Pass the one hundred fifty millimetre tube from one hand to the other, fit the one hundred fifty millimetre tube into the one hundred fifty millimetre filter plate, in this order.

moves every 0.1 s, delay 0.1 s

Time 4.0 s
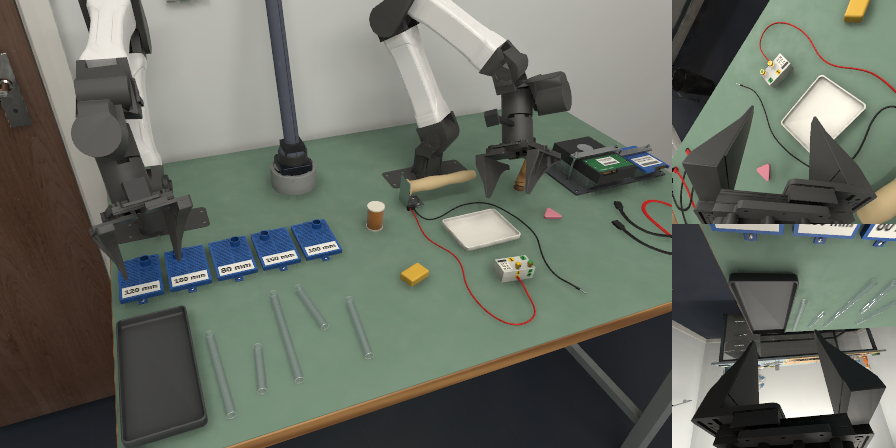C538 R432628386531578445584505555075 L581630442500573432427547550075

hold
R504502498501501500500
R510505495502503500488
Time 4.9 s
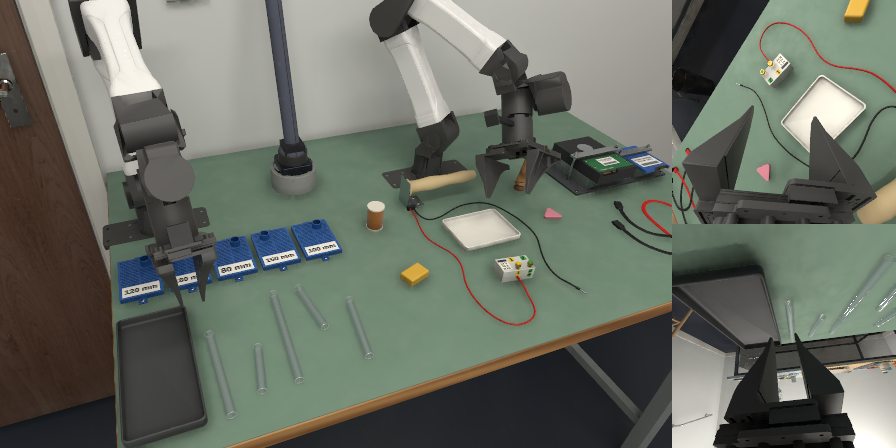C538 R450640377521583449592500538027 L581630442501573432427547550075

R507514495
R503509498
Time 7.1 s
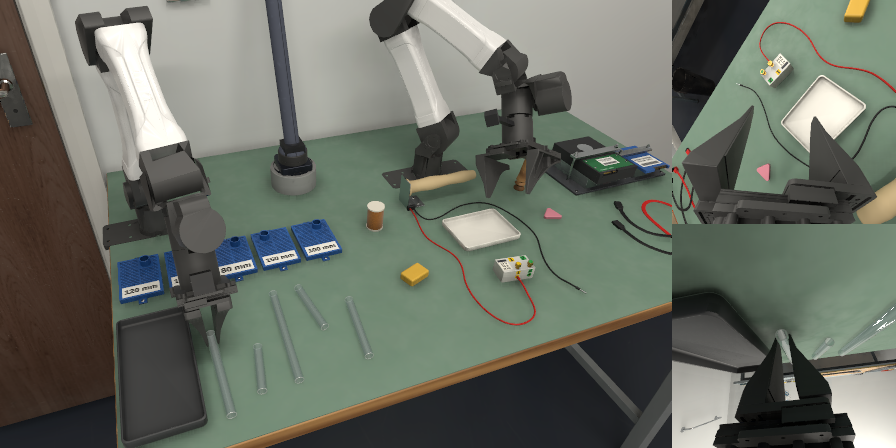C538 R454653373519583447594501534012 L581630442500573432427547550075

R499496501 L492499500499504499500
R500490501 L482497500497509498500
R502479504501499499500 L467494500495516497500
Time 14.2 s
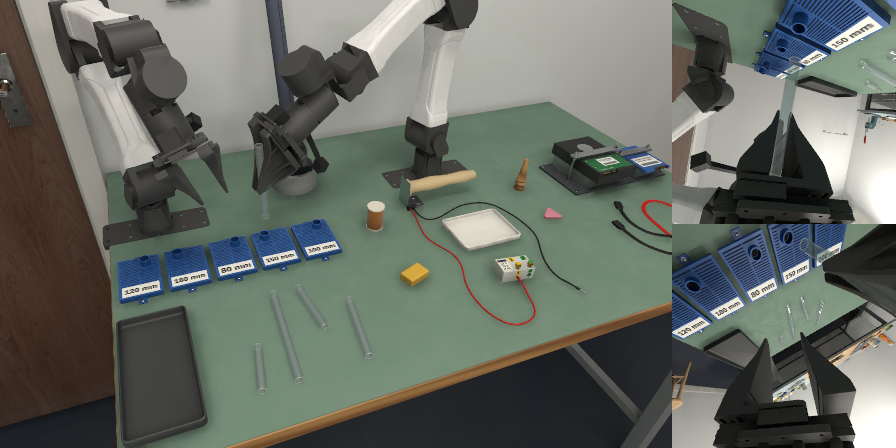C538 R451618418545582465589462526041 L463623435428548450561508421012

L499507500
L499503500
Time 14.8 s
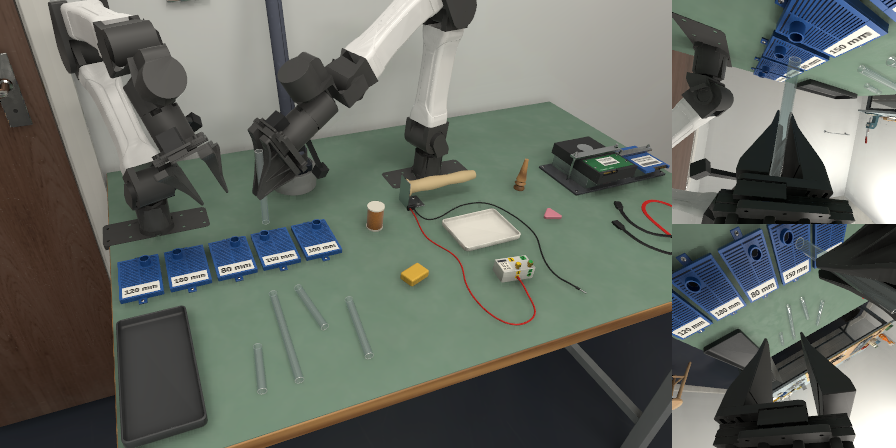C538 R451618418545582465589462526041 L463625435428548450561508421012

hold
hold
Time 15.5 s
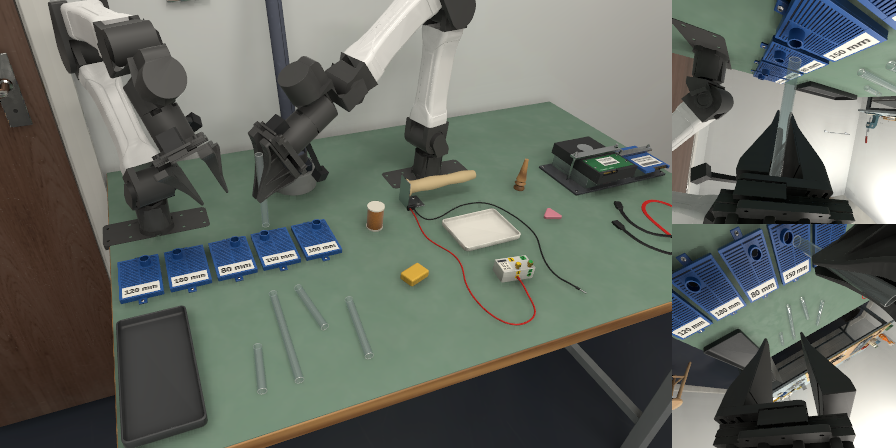C538 R451618418545582465589462526041 L463627435428547449561507421012

L499508500
L499505500
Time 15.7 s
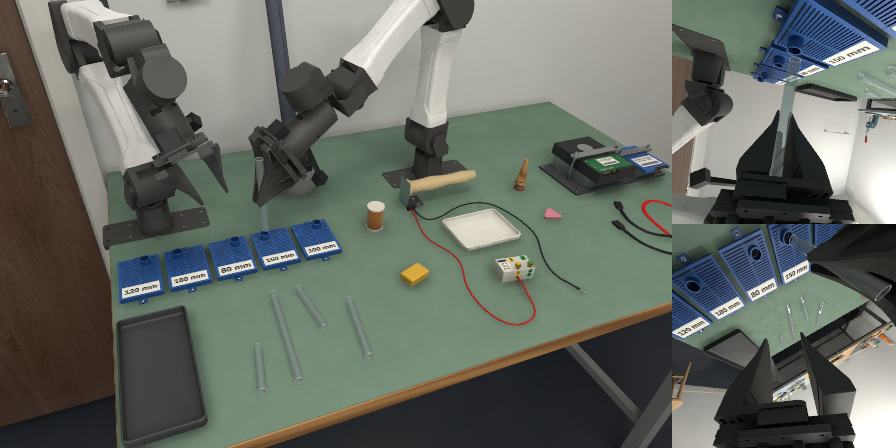C538 R451618418545582465589462526041 L463629435428547449561507421012

hold
hold
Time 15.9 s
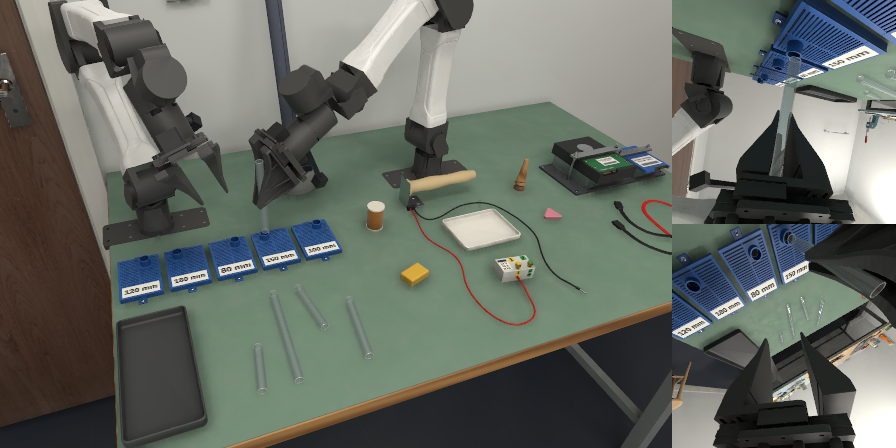C538 R451618418545582465589462526041 L462630435428547449561507421012

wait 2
L499502501
L498504501
L498505501
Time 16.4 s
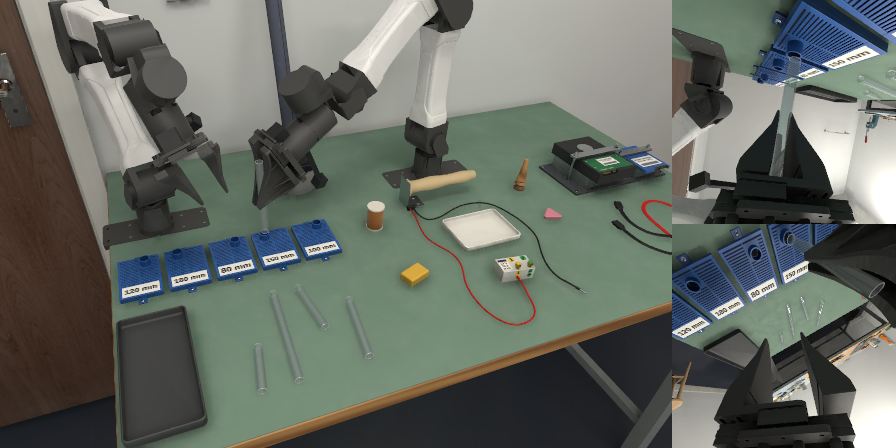C538 R451618418545582465589462526041 L462630435428547449561507421012

L499506501
L500504501
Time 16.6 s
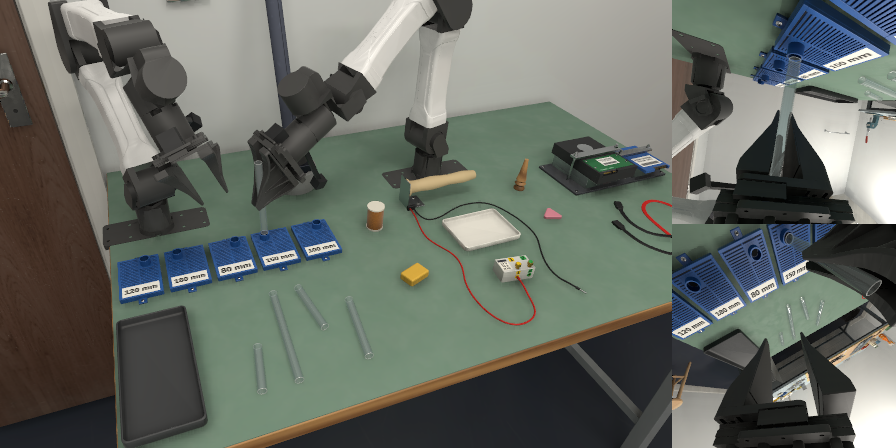C538 R451618418545582465589462526041 L462631435428547449561507421012

L500503501
L500504501
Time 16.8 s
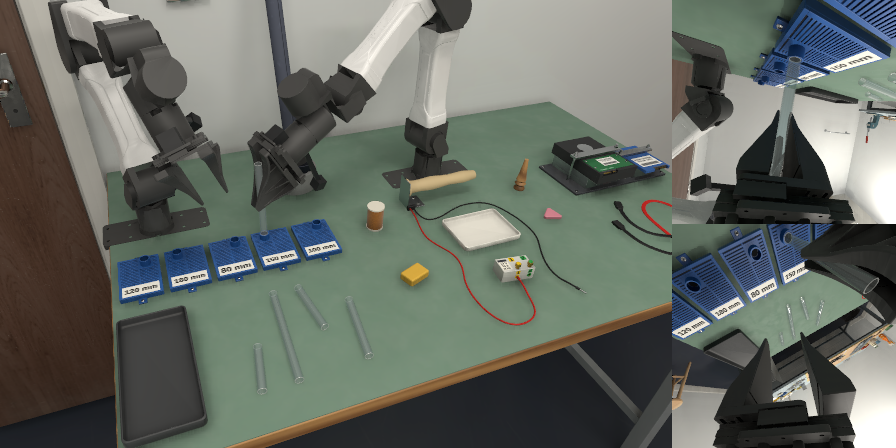C538 R451618418545582465589462526041 L462631435428547449561507421012

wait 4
L502507502501500499500
L504511503503500497500
L507518506505500495500
L511526510507500492500
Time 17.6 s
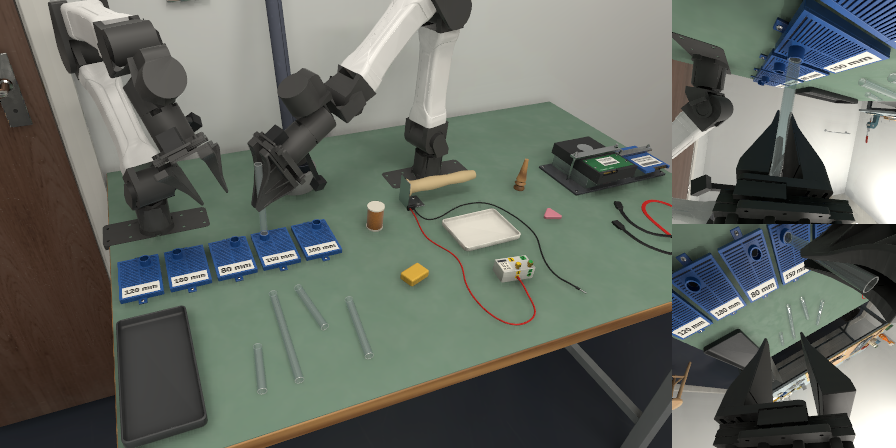C538 R451618418545582465589462526041 L462632435428547449561507421012

L516536514509500489500
L522547517511500485500
L530558522514500481500
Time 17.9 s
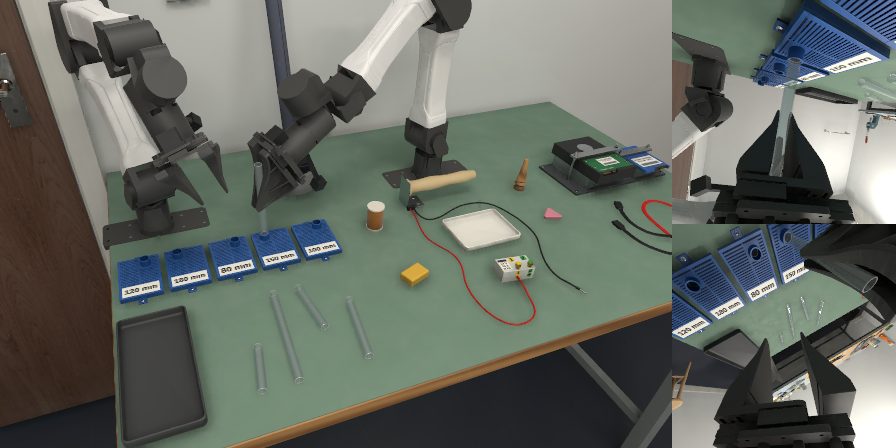C538 R451618418545582465589462526041 L462632436428548449561507421012

L538568528518500477500
L545577534521500473500
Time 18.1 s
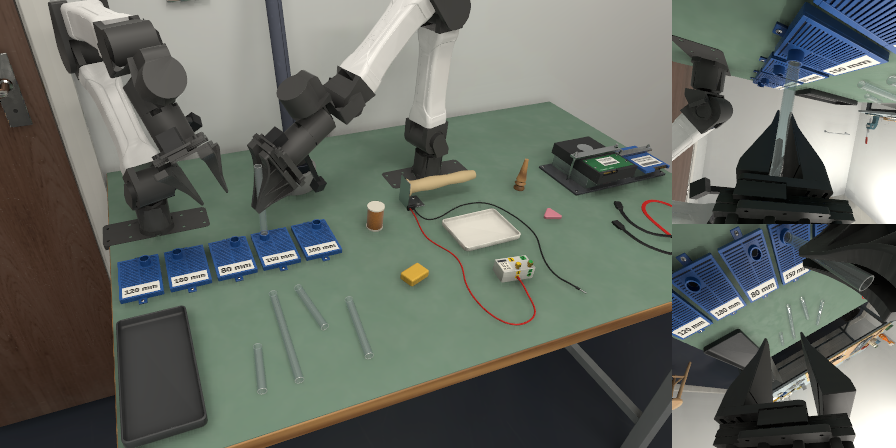C538 R451618418545582465589462526041 L462633436428548450561507421012

L551587539523500470500
L554590539524499468500
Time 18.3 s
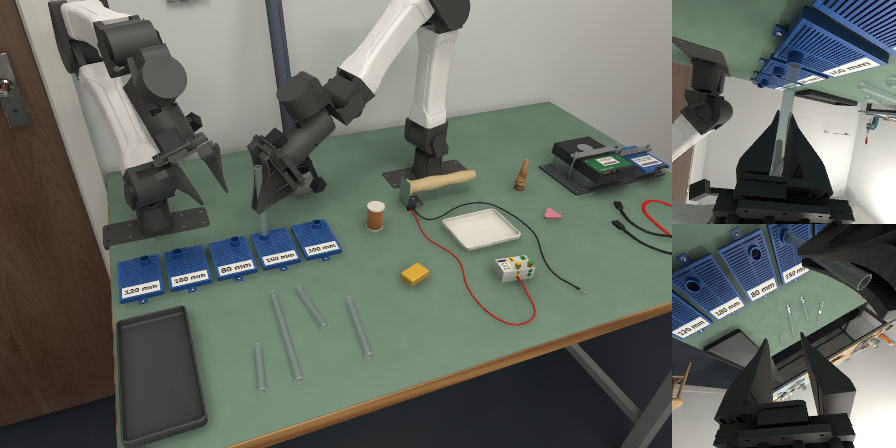C538 R451618418545582465589462526041 L462634436429549450561508421012

L555590541
L554583538522500470500
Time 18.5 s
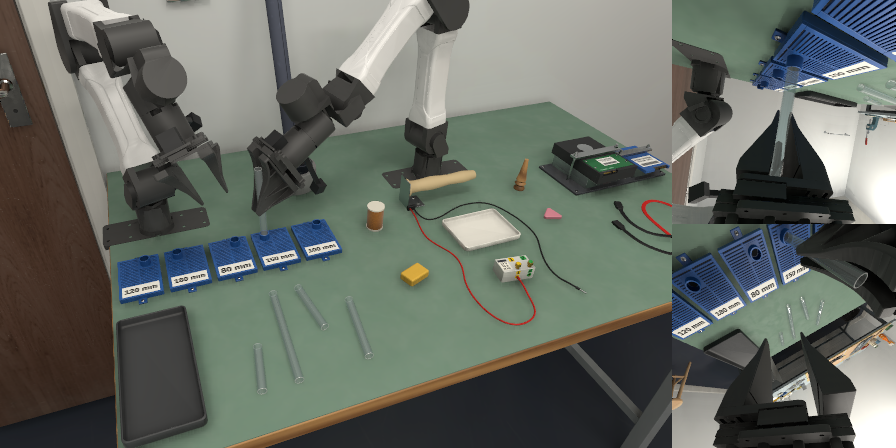C538 R451618418545582465589462526041 L462635436429550450561508421012

L548577535521500472500
L536564527517500477500
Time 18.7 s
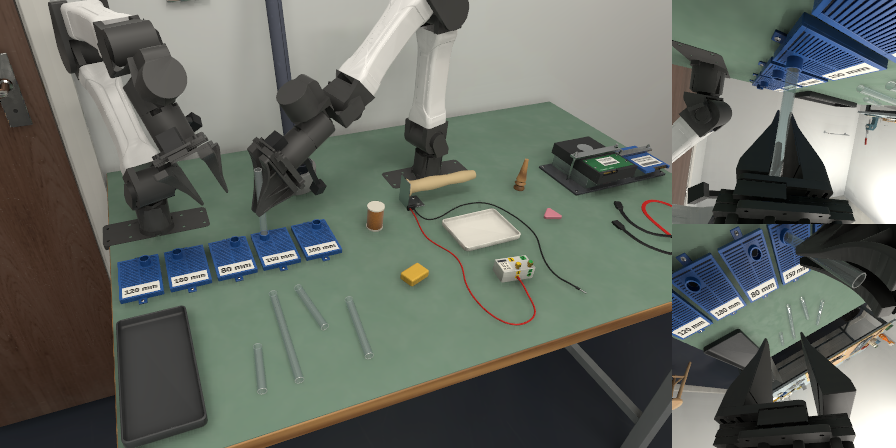C538 R451617418545582465589462526041 L462634435428548449561507421012

L524548518512500484500
L515531510508500490500
L505514505503500496500
L497498500499500501500
L493485494496500505500
L492482494496500506500
L491484496
L495492498498501503500
L499499500500500501500
L498500501
L499500500500500501500
L499500500
hold
L499500501500501500532
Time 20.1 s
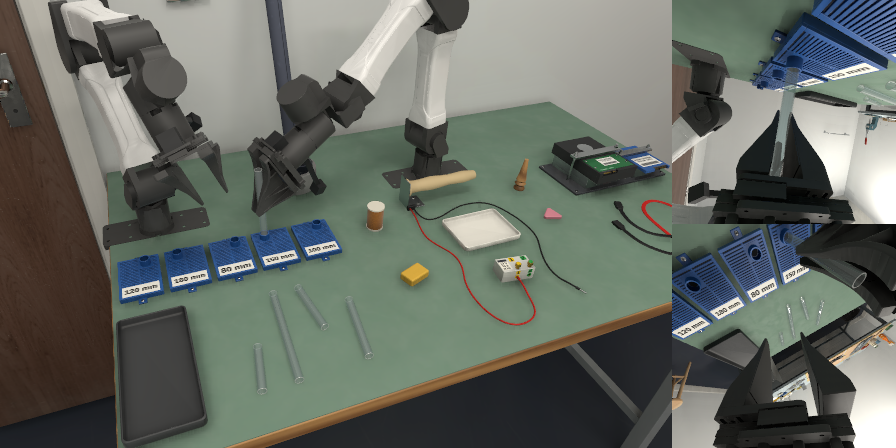C538 R451617418545582465589462526041 L462634435428547449561507421012

hold
hold
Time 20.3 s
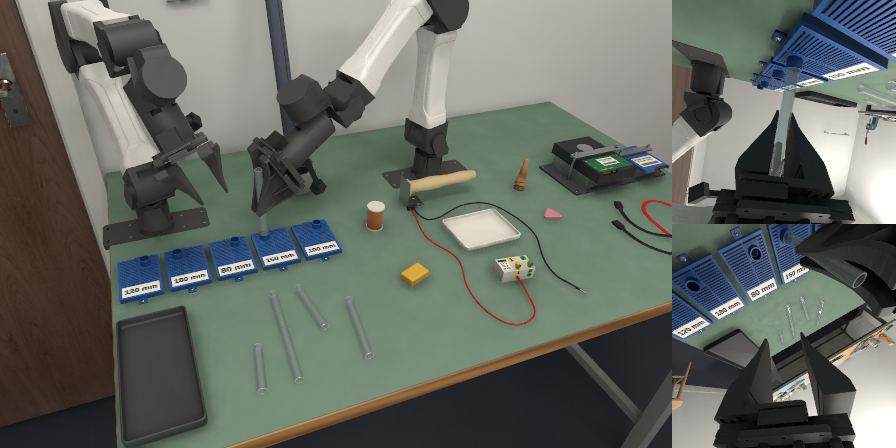C538 R451617418545582465589462526041 L462634435428548449561507421036

hold
hold
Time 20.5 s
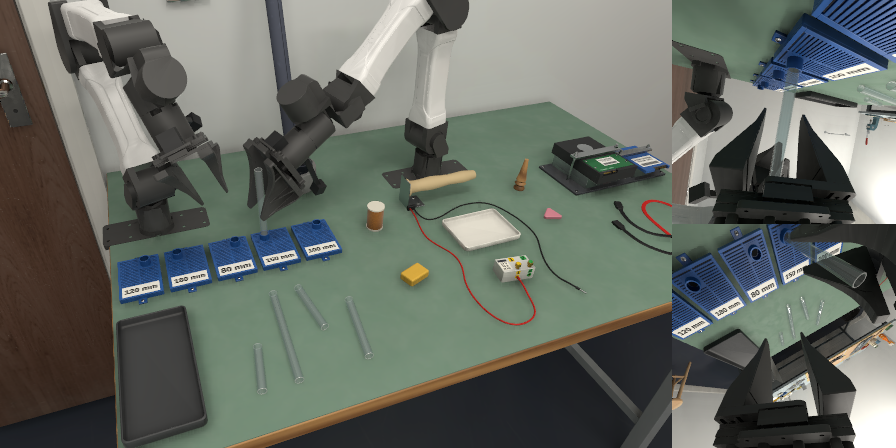C538 R451617418545582465589462526041 L462634435428548449561507421044

L503498503
L508496507
L518491512
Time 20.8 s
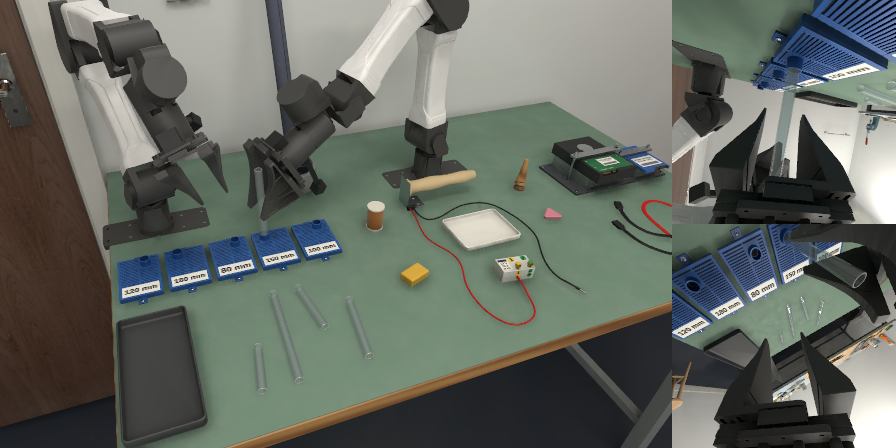C538 R451617418545582465589462526041 L463634436428548449561507421044

L525485517
L529477521
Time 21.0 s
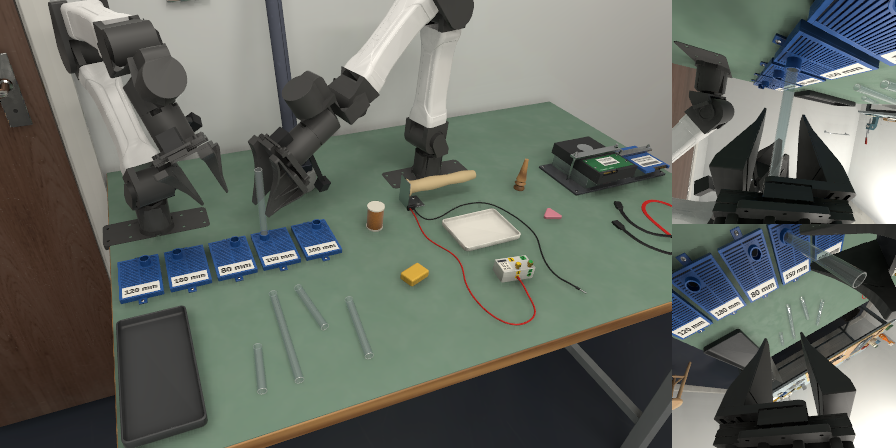C538 R451617418545582465589462526041 L466631438428547449561507421044

L530473521500500500500
L524478517
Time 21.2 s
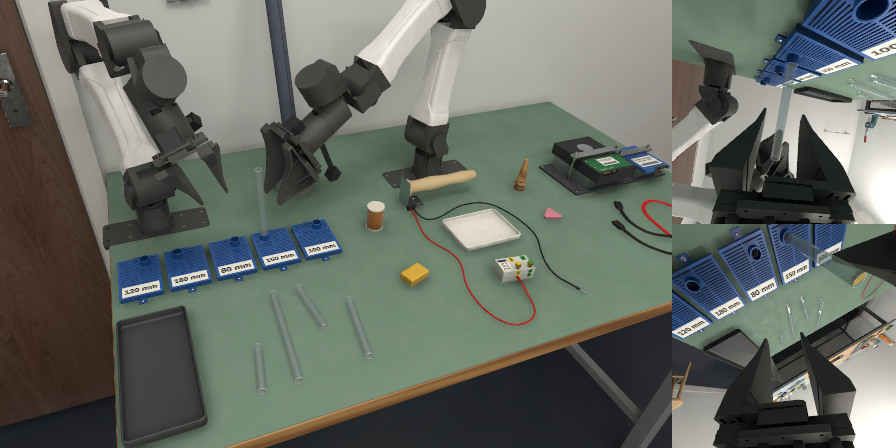C538 R451617418545582465589462526041 L472626442428547449560507421044

L517488513
L510496508
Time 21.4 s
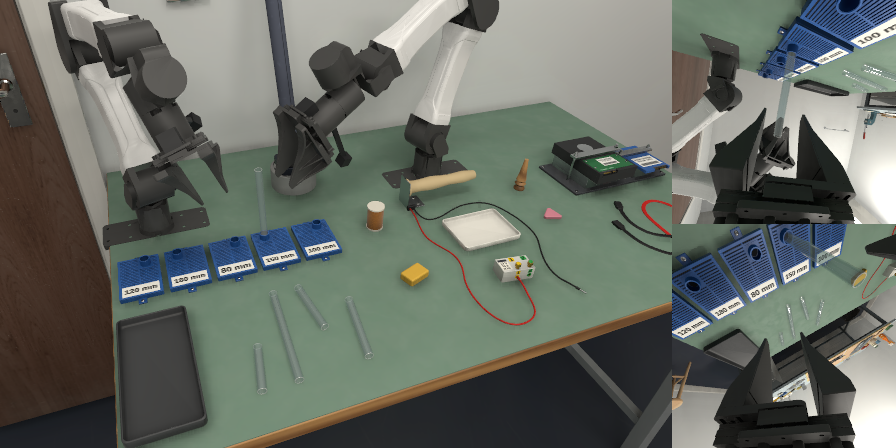C538 R451617418545582465589462526041 L476621445427546449560507421044

hold
L503501500
